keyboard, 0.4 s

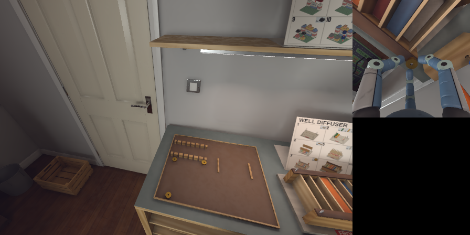R 806 581 170, -1 100 -2, 100 1 6, 33, tips 0 -25 146, 21 13 146, -22 8 145. Base. Camera 1573, 0 60 80, 100 0 0

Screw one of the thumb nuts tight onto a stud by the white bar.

> f4 x25 thumb 0 8 -1 index -8 -6 -2 middle 8 -3 -2
